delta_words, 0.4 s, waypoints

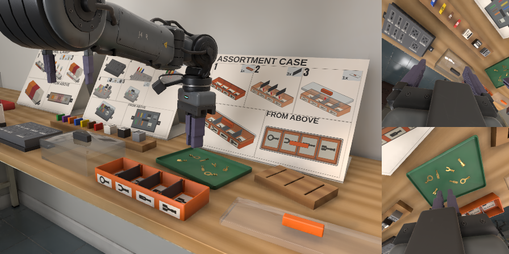R 14 214 639, 0 100 0, 49 0 -87, 13. L -324 88 768, 0 100 0, 100 0 -9, 94. Base. Camera 281, 1 27 96, 100 -2 0

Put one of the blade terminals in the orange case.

R right 42 down 23 away 41 ccw 1 L right 0 tipaway 0 B500500500
